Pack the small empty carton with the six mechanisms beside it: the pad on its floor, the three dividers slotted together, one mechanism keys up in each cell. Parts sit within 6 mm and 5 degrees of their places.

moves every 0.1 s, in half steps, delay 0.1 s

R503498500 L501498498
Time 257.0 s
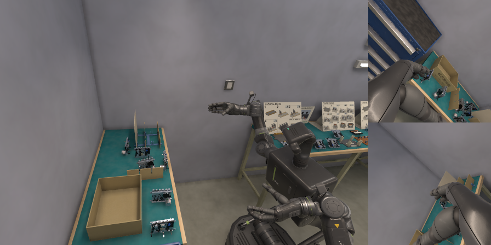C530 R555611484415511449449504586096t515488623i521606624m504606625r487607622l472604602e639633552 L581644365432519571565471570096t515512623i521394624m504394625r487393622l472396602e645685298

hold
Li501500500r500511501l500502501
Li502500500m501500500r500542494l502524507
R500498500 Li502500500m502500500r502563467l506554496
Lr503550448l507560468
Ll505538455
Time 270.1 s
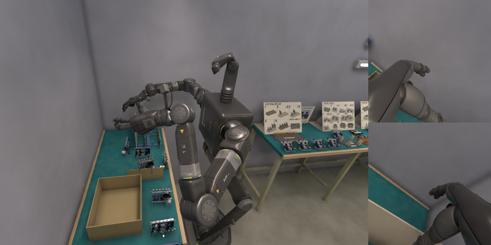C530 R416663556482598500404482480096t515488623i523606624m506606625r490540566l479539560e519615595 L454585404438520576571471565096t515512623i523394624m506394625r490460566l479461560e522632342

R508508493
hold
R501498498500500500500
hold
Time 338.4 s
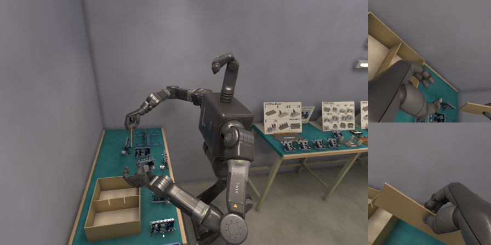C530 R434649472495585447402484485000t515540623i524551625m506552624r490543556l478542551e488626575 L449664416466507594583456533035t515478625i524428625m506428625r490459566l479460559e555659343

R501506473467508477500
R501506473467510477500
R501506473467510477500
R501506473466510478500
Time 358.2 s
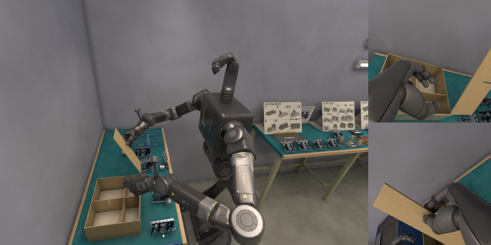C530 R434652445507507400410544497000t515540623i524551625m507551625r490543556l478541551e494660558 L455665403473546585590482539036t515479624i524428625m506427625r490459566l478461559e555633329

L486500534539490490500
L486500537537490491500e485536516
L485498539537492491500e485540519
L486498537536492493500e488546521
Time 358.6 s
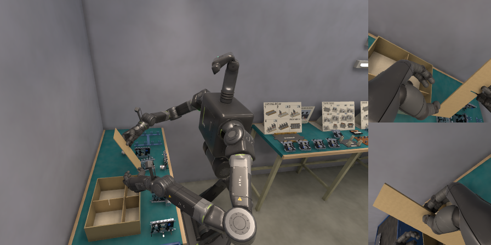C530 R434652445507507400410544497000t515540623i524551625m507551625r490543556l478541551e494660558 L452665411469524592586465538036t515479624i524428625m506427625r490459566l478461559e552640333

L488498531528492494500e491544521
L491498524521494496500e495536519
L497498513e499520512
hold
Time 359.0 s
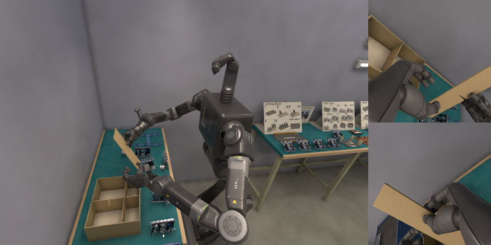C530 R434652445507507400410544497000t515540623i524551625m507551625r490543556l478541551e494660558 L449664416466507594583455534036t515479624i524428625m506427625r490459566l478461559e551647336

L502500501
hold
hold
L494498518t500495500i500504500m500504500
L486500534498500499500
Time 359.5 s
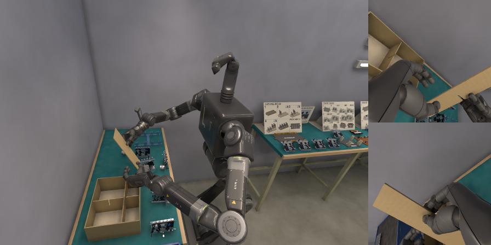C530 R434653445507507400410544497000t515540623i524551625m507551625r490543556l478541551e494660558 L449664417466507594583455534036t515479624i524428625m506427625r490459566l478461559e550648337

L480502551i500504500m500504500
L477502555t500496500i500504500m500504500
L482502552t500496500i500504500m500504500
L486500540t500496500i500504500m500504500
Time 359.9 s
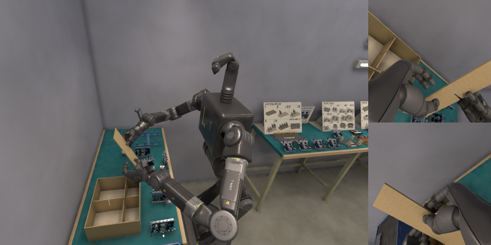C530 R434653445507507400410544497000t515540623i524551625m507551625r490543556l478541551e494660558 L445665426466508594583455534025t515473624i524434625m506433625r490459566l478461559e544657344

L493500522t500496500i500504500m500504500
L498498509t500496500i500504500m500504500
Lt500496500i500504500m500504500
Lt500496500i500505500m500504500
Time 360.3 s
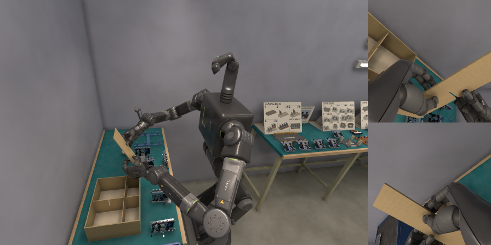C530 R434653445507507400410544497000t515540623i524551625m507551625r490543556l478541551e494660558 L443665431466508594583455534015t515468624i524439625m506438625r490459566l478461559e542659347

Lt500496500i500505500m500504500
Lt500496500i500505500m500504500
Lt500496500i500505500m500504500
Lt500496500i500505500m500504500
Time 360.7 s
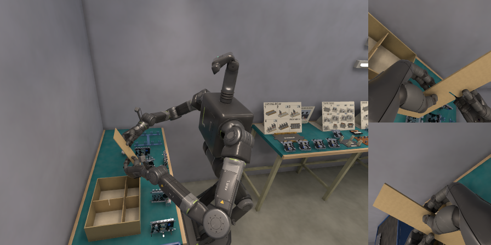C530 R434653445507507400410544497000t515540623i524551625m507551625r490543556l478541551e494660558 L443665431466508594583455534005t515464624i524445625m506443625r490459566l478461559e542659347

Lt500495500i500504500m500504500
Lt500501500i499501500m500504500
Lt501490497i498505498m500503498
Lt503473488i496513494m499510494r500500498l501500498
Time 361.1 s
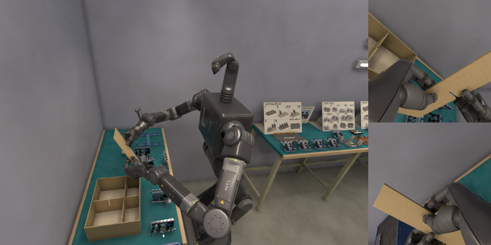C530 R434653445507507400410544497000t515540623i524551625m507551625r490543556l478541551e494660558 L443665430466508594582455534001t515463625i524447626m506447626r490459566l478461559e542659347

Lt506459476i495519490m499516489r500500497
Rt505538478i493478489m497477484 Lt507458474i495521489m499518488l501500497
Li494522488m499519488r500500497
Lr500500497l501500498
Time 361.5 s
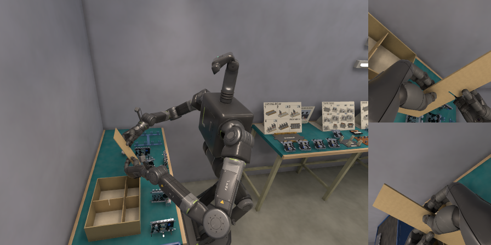C530 R434653445507507400410544497000t515539624i524550626m506551625r490543556l478541551e494660558 L443665431466508594583455534000t515459624i523448625m505447624r490459563l479460557e542659347

Ll501500498
L503500500t506460475r500500497l500500498
hold
L503498500r500499497l500500498
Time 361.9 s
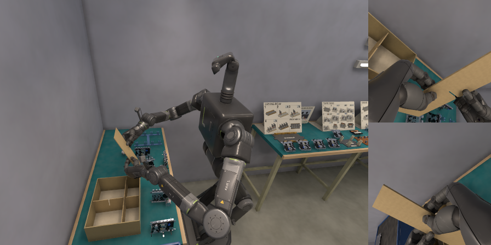C530 R434653445507507400410544497000t515539624i524550626m506551625r490543556l478541551e494660558 L443665431466508594583455534000t515459624i524449625m507447624r490460559l479460554e542659347

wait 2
Rt502521491i496489495m499488493 Lr500499498l500499499
Rt499500500i500499500m500499500
Rt500499500i500501500m501501500
Rt501499500i501502500m502502500 Lr499499499l500499499
